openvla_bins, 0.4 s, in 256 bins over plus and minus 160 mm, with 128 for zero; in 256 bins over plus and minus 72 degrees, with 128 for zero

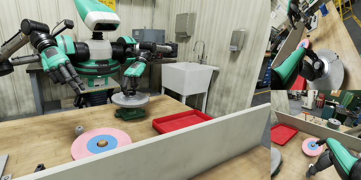R -196 -21 535, 36 80 47, 46 29 -84, 96, tips 15 -12 123, 24 105 124, 6 106 125, -10 40 67, -22 39 59. L -23 4 744, -2 95 33, 61 -25 75, 43, tips 17 -18 125, 24 -76 125, 6 -76 125, -10 -43 56, -22 -42 51. Base. Camera 365, 2 -95 -33

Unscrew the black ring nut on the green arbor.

128 128 128 128 128 128 255 128 128 128 128 128 128 128 128 128 128 128 128 128 128 128 127 128 127 131 55 103 76 127 130 129 129 127 128 128 128 128 128 128 128 128 128 128 128 128 128
